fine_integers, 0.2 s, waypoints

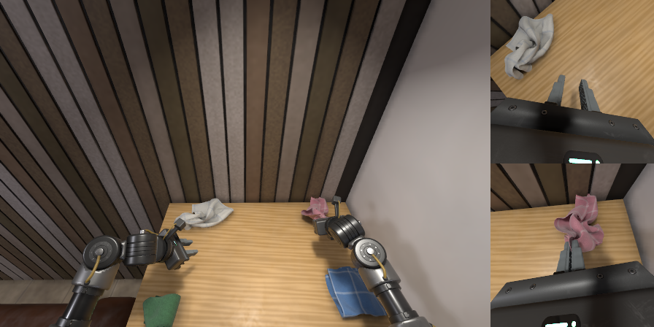R 649 -293 927, 70 -2 -71, 9 -99 11, 2. L 533 182 939, 49 -39 -78, -79 -57 -21, 28. Base. Head 0 38. Camera 137 0 1610, 79 0 -62, 0 -100 0
64913,-29331,92719,28376,2009,11583,177,53264,18228,93880,25055,-13931,9864,2829,0,0,0,-3,6643

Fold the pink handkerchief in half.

64890,-28140,96565,28112,2110,12204,0,53255,18238,93876,25056,-13930,9864,2829,-16,0,2,-9,6650
